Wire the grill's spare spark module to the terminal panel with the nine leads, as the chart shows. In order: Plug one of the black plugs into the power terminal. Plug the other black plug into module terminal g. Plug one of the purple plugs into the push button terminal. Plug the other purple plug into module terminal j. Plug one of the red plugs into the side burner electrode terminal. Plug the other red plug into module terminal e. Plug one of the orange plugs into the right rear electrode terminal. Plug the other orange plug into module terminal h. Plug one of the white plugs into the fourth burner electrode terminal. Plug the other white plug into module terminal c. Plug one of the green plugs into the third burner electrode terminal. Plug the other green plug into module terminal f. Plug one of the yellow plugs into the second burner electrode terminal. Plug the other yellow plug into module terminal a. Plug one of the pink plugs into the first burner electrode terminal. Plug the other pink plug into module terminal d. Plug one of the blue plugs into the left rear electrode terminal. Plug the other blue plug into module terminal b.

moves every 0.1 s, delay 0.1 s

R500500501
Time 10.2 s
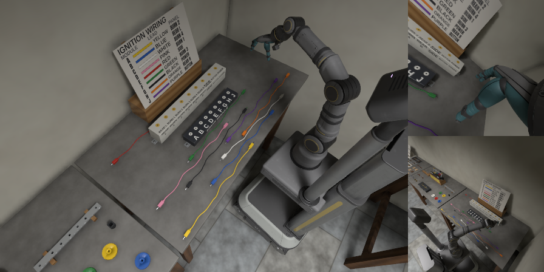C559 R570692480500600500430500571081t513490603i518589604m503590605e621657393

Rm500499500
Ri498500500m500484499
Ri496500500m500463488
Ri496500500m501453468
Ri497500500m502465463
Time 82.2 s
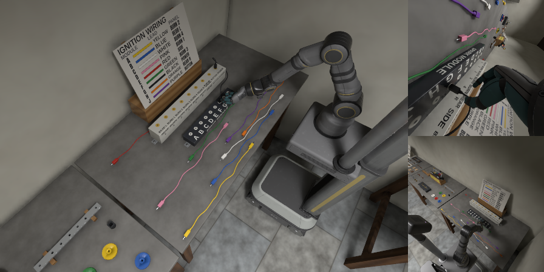C559 R531729445431550553441505419016t513520604i513559605m506537562e618638422

R520482479492505499500
R511489482488507498500
R502497485484509498500
R495503487482510498500
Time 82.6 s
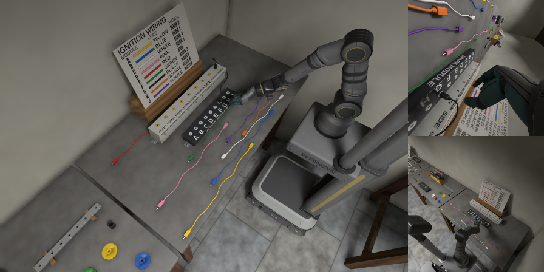C559 R540722437435555552437498422016t513520604i513559605m506537562e629632417

R493506489481510498500
R492507489480511498500
R492506490480511498500
R492507489480511498500
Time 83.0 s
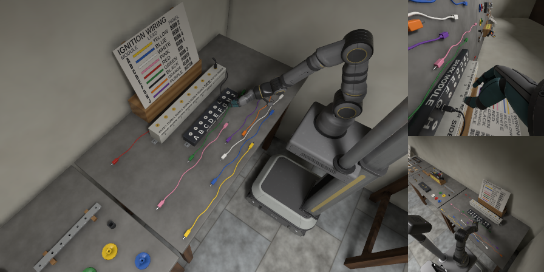C559 R538724432443568545427483433016t513520604i513559605m506537562e628632416

R492507489481511498500
R492507489481511498500
R492507489480511498500
R492508490480511498500
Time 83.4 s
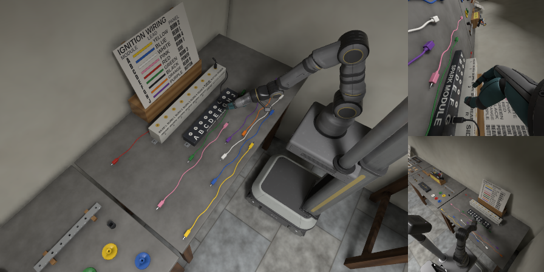C559 R535727428450580534418471450016t513520604i513559605m506537562e625634417

R492507490480511498500
R492508490480511498500
R492507490480511498500
R492508491481511498500
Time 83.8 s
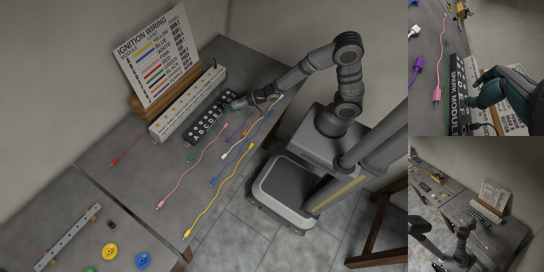C559 R532730423457588520412463471016t513520604i513559605m506537562e622635418

R493507491481510498500
R493507490481511498500
R496507491480511498500
R498507491480511498500
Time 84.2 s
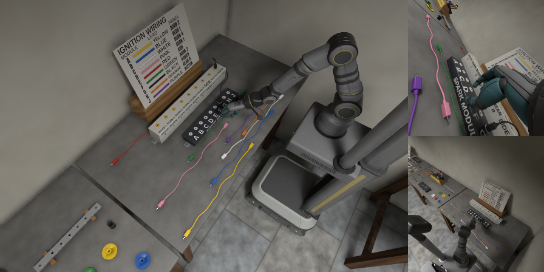C559 R530733419461592503408461492016t513520604i513559605m506537562e619637419

R502505493480511499500
R506504495480511499500
R509503495481511498500
R511503496481511498500
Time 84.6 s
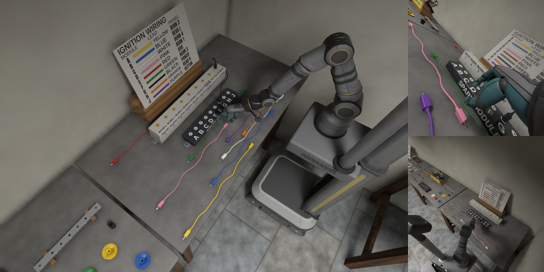C559 R530735415462591485408464515016t513520604i513559605m506537562e617639421

R512503496480510498500
R513503496480511499500
R513503496480511498500
R513503496480511498500
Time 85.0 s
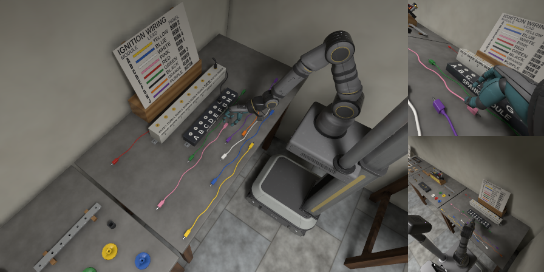C559 R534737413461586468411473535016t513520604i513559605m506537562e618638423

R512503496480510498500
R513504496481511498500
R511505495482510499500
R510508494483510499500
